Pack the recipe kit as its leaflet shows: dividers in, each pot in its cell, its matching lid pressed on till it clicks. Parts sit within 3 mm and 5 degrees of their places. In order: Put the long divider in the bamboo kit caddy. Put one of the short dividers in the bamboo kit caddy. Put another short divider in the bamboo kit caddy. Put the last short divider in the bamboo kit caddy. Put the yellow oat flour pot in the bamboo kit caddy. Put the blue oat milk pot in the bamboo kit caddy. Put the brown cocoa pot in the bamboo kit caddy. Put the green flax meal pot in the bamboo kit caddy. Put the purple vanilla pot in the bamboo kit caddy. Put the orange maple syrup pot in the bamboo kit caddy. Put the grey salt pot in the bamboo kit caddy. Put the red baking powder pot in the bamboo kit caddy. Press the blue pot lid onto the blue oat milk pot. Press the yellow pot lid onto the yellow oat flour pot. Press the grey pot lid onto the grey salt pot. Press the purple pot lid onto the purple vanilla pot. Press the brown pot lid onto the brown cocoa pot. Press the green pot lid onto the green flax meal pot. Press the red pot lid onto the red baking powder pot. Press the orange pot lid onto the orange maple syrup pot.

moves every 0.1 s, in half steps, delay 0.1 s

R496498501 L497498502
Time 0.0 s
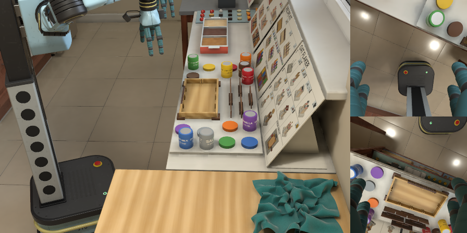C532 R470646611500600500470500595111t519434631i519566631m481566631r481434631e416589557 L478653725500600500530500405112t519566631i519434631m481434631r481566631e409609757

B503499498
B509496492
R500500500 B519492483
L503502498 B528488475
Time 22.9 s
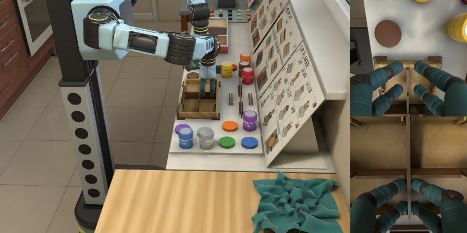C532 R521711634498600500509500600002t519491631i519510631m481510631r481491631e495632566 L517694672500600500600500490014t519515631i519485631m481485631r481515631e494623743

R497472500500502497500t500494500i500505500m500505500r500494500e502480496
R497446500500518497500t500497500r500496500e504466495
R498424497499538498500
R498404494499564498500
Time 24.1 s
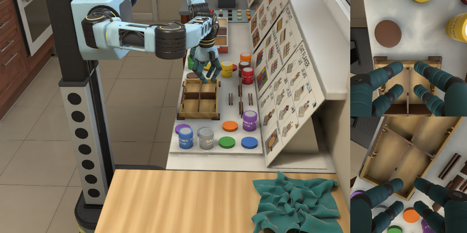C532 R519686613500600500596500529013t519485631i519515631m481515631r481485631e487618545 L517694672500600500600500490014t519515631i519485631m481485631r481515631e494623743

R490550429498584501500
R492544458498556501500 L498500501
hold
hold
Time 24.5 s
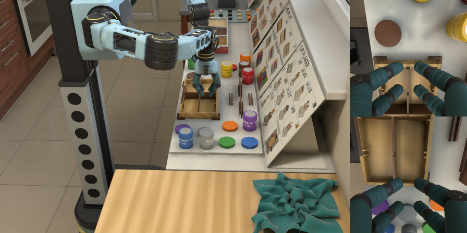C532 R518693604499600500600501493013t519485631i519515631m481515631r481485631e482621539 L517694672500600500600500490014t519515631i519485631m481485631r481515631e494623743

hold
hold
L519504488
L543508474
L571516457
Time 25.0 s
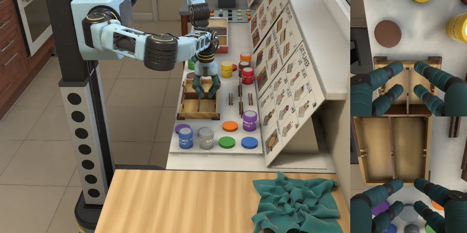C532 R518693604499600500600501491013t519485631i519515631m481515631r481485631e482622539 L517694672500600500600500491014t519515631i519485631m481485631r481515631e494623743

L591520447
L603522440502500499500e548510412
L606522438e545514404
L608522436e540512398
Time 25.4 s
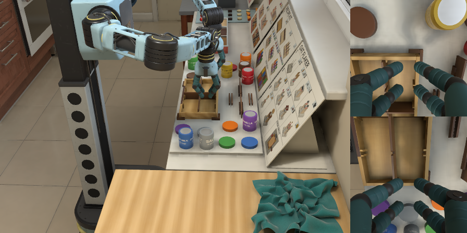C532 R518693604499600500600501491013t519485631i519515631m481515631r481485631e482622539 L533698663499600500600501490014t519515631i519485631m481485631r481515631e503625728

L606522438
L597522442
L583518450
L554512468
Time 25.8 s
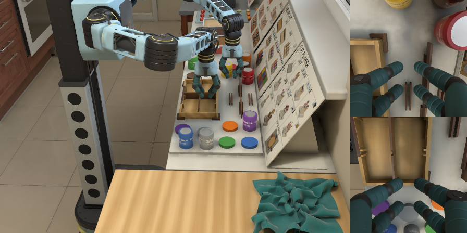C532 R518693604499600500600501491013t519485631i519515631m481515631r481485631e482622539 L548701654499600501600501491014t519515631i519485631m481485631r481515631e507628715

hold
hold
hold
hold
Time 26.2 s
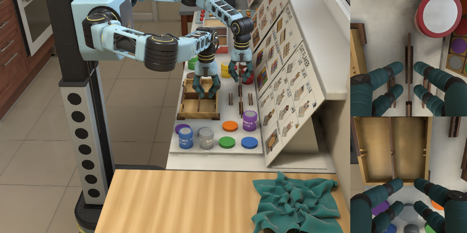C532 R518693604499600500600501491013t519485631i519515631m481515631r481485631e482622538 L555703650500600501600500491014t519515631i519485631m481485631r481515631e508629707

R498500501500502500500
hold
hold
R498498501
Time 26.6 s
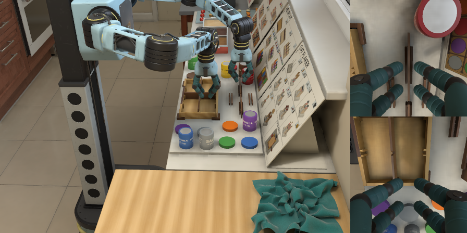C532 R518693604499600500600501491013t519485631i519515631m481515631r481485631e482622539 L556703649500600501600500491014t519515631i519485631m481485631r481515631e508629707

L498512497
L499534488497500500500
L499550486
L500550490
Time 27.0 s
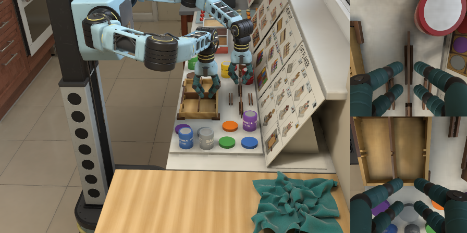C532 R518693604499600500600501491013t519485631i519515631m481515631r481485631e482622539 L555706648500600500600500490014t519515631i519485631m481485631r481515631e508630706

L496538495
L497520500
hold
hold
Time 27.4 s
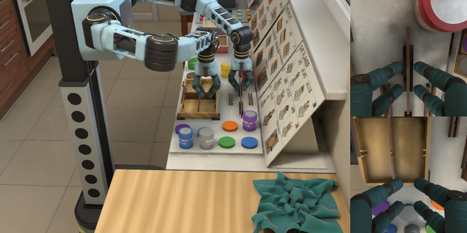C532 R518693604499600500600501491013t519485631i519515631m481515631r481485631e482622539 L556712647500600499600500491014t519515631i519485631m481485631r481515631e507634703

hold
R507502492500500497500 L497502502t500494500i500504501m500505500r500496501
R516504485
R524506482 L497502502t500494500i500505500m500505500r500495500
R527508479 Lt500494500i500506500m500505500r500494500
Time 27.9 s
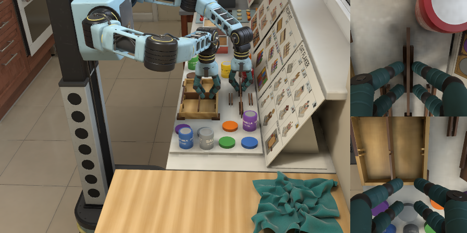C532 R519693603500600500600500491013t519485631i519515631m481515631r481485631e482622538 L555712647500600499600500490007t519510632i519487631m481488631r481513632e507634703

R530508474e499498498 Li500506500m500505500r500494500
R536510465e498496497 Lt500499500i500501500m500506500r500494500
R538510458 L496488501t500494497i500507497m500506497r500494497
R541512458 L496478501t500488494i500516492m500515492r500486492
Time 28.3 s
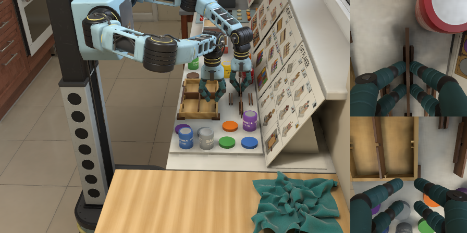C532 R525695597500600500600500491013t519485631i519515631m481515631r481485631e481622537 L555712647500600499600500490001t519508632i519490632m481491632r481508632e507634704

R544512478 L498464501t500483490i500524486m500522486r500478486
R546512500 L497454502501504502500t500483491i500524486m500523486r500478487
R548510519 L491436502501528502500i500524486
R548510529 L480424503501558502500t500485492
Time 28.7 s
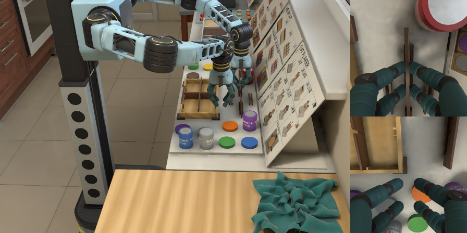C532 R533698594500600500600501491013t519485631i519515631m481515631r481485631e483623540 L555706648500600500599500489000t519505631i519491631m481492631r481507631e508631705

R542510538 L458426505500580500500
R537508545 L437440506500590500500
R533506553 L418466508500592500500
R531506557 L407488511501592502500
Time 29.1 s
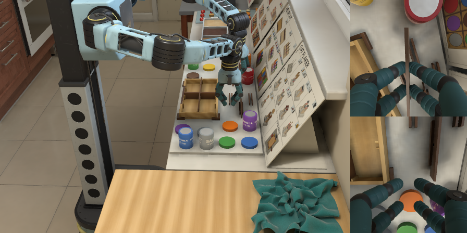C532 R540699600499600500600501491013t519485631i519515631m481515631r481485631e489625548 L549695648501600500586499449000t519505631i519491631m481492631r481507631e507625713

R531506557 L403508512501594502500
R529506556 L402518511501594502500
R529506556 L402524508501594502500
R527506555e522506564 L402526508501592502500
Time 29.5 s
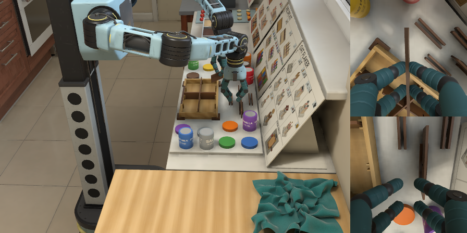C532 R546701609499600500600501490013t519485631i519515631m481515631r481485631e493627558 L533696650501600500548499412000t519505631i519491631m481492631r481507631e506625720

R527506550 L403526509501590502500
R526504543 L411524509500584503500
R525504539 L437516506500560503500
R523504536
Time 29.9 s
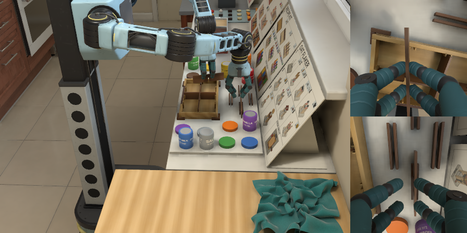C532 R550702617499600500600501490013t519485631i519515631m481515631r481485631e496628568 L518701651501600500500500400000t519505631i519491631m481492631r481507631e504626724

R514502525
R507502512
L497500500
hold
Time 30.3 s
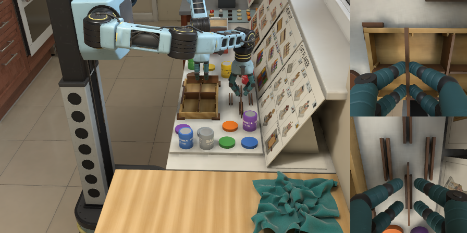C532 R553702621500600500600500491013t519485631i519515631m481515631r481485631e497629572 L516701651500600500491500400000t519505631i519491631m481492631r481507631e504626724

R497498500
hold
L499506498499502496500
L499516498500506490500
L499524498499506486500
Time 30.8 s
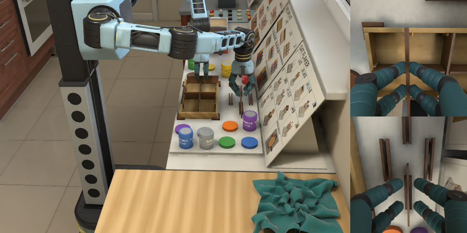C532 R553702621500600500600500491013t519485631i519515631m481515631r481485631e497629572 L516702651501600500490500400000t519505631i519491631m481492631r481507631e504627724

L498524497
L494518499
L490512500500500500500
L490508500500500503500
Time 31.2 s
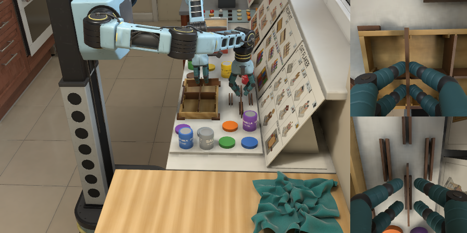C532 R553702621500600500600500491013t519485631i519515631m481515631r481485631e497629572 L516705651506600499488500401000t519505631i519491631m481492631r481507631e504628724

L497510500501500504500
L502510499501500504500
L503508500501500504500
hold
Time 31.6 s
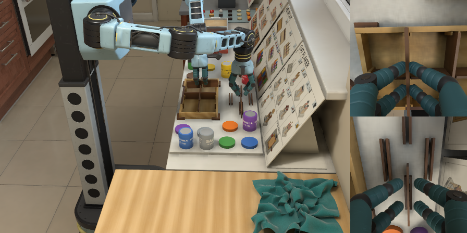C532 R553702621500600500600500491013t519485631i519515631m481515631r481485631e497629572 L515707651504600500488500401000t519505631i519492631m481492631r481507631e504629724

hold
hold
L503488500501500504500
L502472499501500507500
